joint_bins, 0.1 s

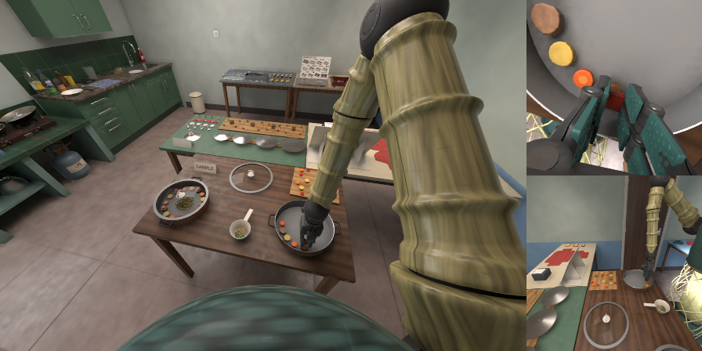R joints 127 3 4 134 39 9 -30, 483 -207 70, -1 0 -100, -16 -99 1, 20. Torso joints 750. Camera 132 -5 802, 72 -3 -69, -4 -100 0

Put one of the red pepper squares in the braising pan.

124 131 129 128 126 133 129 38 128
